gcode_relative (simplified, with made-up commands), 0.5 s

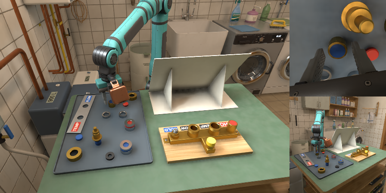R 479 -300 869, 0 0 -100, -34 94 0, 48. Base. Camera 1201 -222 1392, -81 10 -58, 12 99 0

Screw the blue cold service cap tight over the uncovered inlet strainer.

G91 G1 X0.1 Y-0.3 Z-7.1
